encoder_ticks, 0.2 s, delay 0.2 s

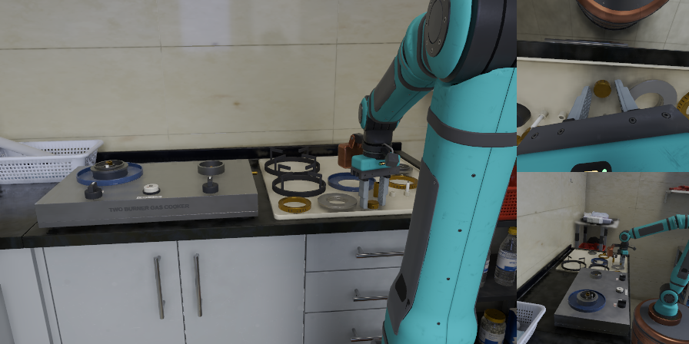R joints 11 -16 130 0 66 -26, 450 -74 20, 0 0 -100, -26 97 0, 43. Camera -461 302 402, 95 -9 -30, -10 -99 -2
2170,1861,3529,2047,2803,1754,43

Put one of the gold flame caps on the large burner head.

2169,1862,3527,2047,2803,1755,18
